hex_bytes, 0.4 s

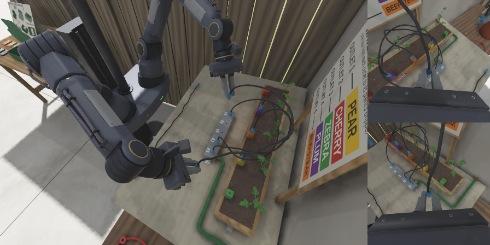R -17 481 177, 56 80 21, 32 2 -95, 13. L 126 474 459, 14 80 -59, -97 -2 -25, 13. Base. Camera 769, -8 81 57, 99 10 0

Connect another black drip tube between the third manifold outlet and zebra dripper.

A24AC2A8F7DC920858FFF78B7F798481E915792FFF800800800
